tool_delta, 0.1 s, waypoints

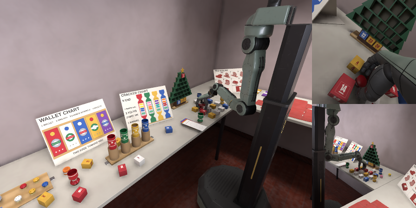R 423 695 1398, 0 100 -1, -68 1 73, 50, tips 19 22 149, 31 91 150, 8 91 150, -13 48 79. Base. Camera 727, -1 42 91, 100 2 0

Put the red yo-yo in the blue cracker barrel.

R500500510499499499501t500499500m500500500r500500500
